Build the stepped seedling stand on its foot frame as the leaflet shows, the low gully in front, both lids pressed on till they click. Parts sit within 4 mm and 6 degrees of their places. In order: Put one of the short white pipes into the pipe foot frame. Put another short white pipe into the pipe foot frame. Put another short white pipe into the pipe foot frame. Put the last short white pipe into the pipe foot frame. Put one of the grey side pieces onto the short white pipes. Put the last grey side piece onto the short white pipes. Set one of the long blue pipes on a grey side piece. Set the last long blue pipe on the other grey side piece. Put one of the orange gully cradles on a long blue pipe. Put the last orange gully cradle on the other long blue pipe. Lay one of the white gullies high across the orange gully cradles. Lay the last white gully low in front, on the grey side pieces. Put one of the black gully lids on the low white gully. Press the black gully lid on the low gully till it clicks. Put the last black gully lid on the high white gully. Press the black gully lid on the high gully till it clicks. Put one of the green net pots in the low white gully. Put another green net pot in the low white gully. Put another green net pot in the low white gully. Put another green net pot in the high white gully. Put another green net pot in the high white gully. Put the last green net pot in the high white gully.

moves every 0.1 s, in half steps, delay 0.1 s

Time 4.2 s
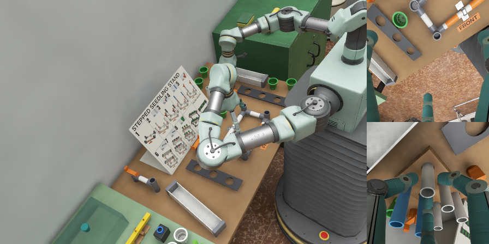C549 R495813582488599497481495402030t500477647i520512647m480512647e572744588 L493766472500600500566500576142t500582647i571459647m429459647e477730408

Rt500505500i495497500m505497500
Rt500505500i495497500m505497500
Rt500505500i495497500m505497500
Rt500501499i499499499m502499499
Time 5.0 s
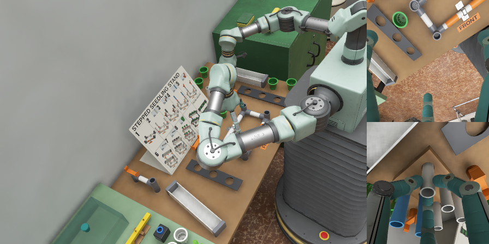C549 R495813582488599497481495402017t500483646i514508646m486508647e572744588 L493766472500600500566500575142t500582647i571459647m429459647e477730408

R502470500i483490490
R504444497
R512422487
R523416471500498500500
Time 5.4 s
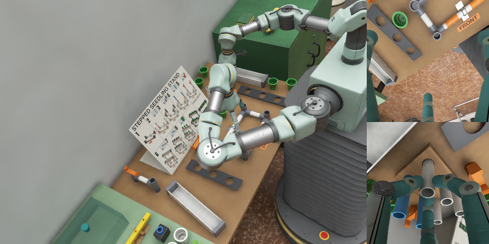C549 R495808582488599497482495402016t500484646i514508646m486508647e572742588 L493766473500600500566500575142t500582647i571459647m429459647e477730408

R538418445500496500500
R555424420500494500500
R567436399500492500500
R577448387500492500500
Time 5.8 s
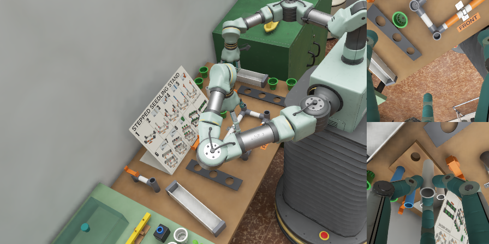C549 R501795573488599497484495401016t500484646i514508646m486508647e576734592 L493766472500600500566500575142t500582647i571459647m429459647e477730408

R580462380500492498500
R582472378500492498500
R582480378498492498500
R581486376498492500500
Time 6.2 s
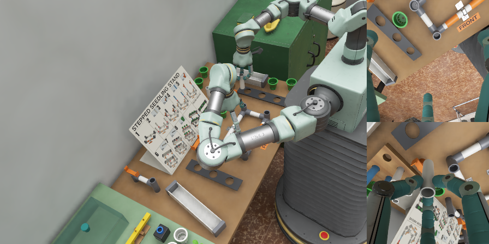C549 R514789553488599497488496401016t500484646i514508646m486508647e579730594 L493766472500600500566500576142t500582647i571459647m429459647e477730408

R583496375498492500500
R582504378500492498500
R577514385500492498500
R569524396500492498500
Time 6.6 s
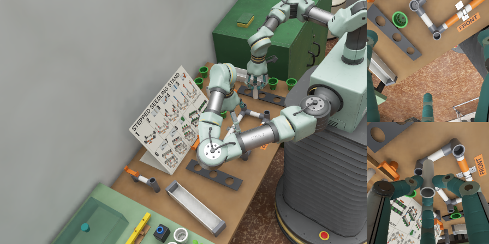C549 R527789533488599496492495400016t500484646i514508646m486508647e577730592 L493766472500600500566500576142t500582647i571459647m429459647e477730409

R554538422498494500500
R536544448498496500500m517489489
R520534476
hold
